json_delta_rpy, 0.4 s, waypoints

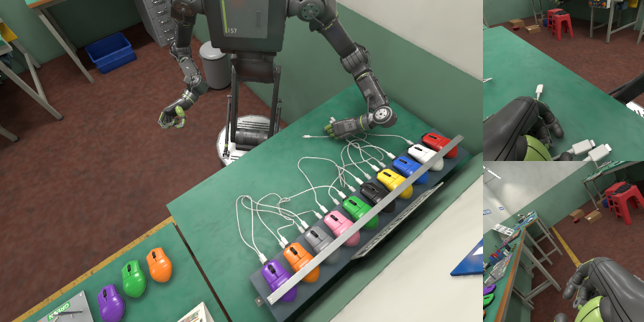R 409 -257 102, 92 16 -35, 17 -99 -1, 10, tips 18 29 106, 18 64 107, 6 43 74, -10 40 66, -22 39 60. L 237 396 -1, -47 -21 -86, -43 90 1, 9, tips 18 -29 106, 17 -64 108, 6 -43 74, -10 -41 66, -22 -39 59. Base. Camera 914 151 855, -47 -12 -87, -16 99 -5

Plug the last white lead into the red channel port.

{"right": {"position": {"x": 0.0, "y": -0.8, "z": 0.0}, "rotation": {"roll": 0.1, "pitch": -0.1, "yaw": 0.0}, "thumb": {"thumb_x": 0.0, "thumb_y": -0.2, "thumb_z": 0.1}, "index": {"index_x": -0.1, "index_y": 0.1, "index_z": 0.1}, "middle": {"middle_x": 0.0, "middle_y": 0.0, "middle_z": 0.1}, "ring": {"ring_x": 0.2, "ring_y": 0.0, "ring_z": -0.2}, "little": {"little_x": 0.4, "little_y": 0.0, "little_z": -0.4}}, "left": {"position": {"x": -4.1, "y": 3.9, "z": -4.8}, "rotation": {"roll": 0.0, "pitch": -0.1, "yaw": 0.1}, "grip": 0.13, "thumb": {"thumb_x": 0.1, "thumb_y": 2.1, "thumb_z": -0.1}, "index": {"index_x": 0.1, "index_y": -2.0, "index_z": -0.2}, "middle": {"middle_x": 0.0, "middle_y": -0.2, "middle_z": -0.2}, "ring": {"ring_x": 0.0, "ring_y": 0.0, "ring_z": -0.4}, "little": {"little_x": 0.3, "little_y": 0.0, "little_z": -0.4}}}
